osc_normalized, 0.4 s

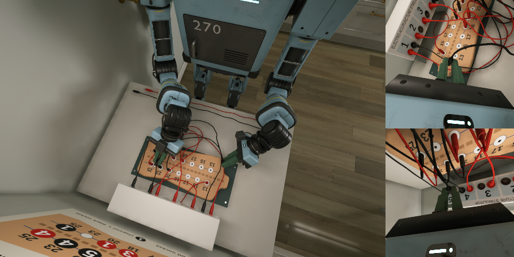R 519 -107 135, 67 -23 -71, 27 96 -6, 10. L 447 137 131, 52 -56 -65, -83 -17 -53, 11. Base. Camera 580 85 836, -30 -14 -94, -31 95 -5

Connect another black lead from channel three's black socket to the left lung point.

[0.329, 0.385, -0.046, 0.079, 0.033, 0.363, 1.00, 0.148, -0.174, 0.101, -0.448, 0.549, 0.218, 0.99, 0.000, 0.000, 0.000]
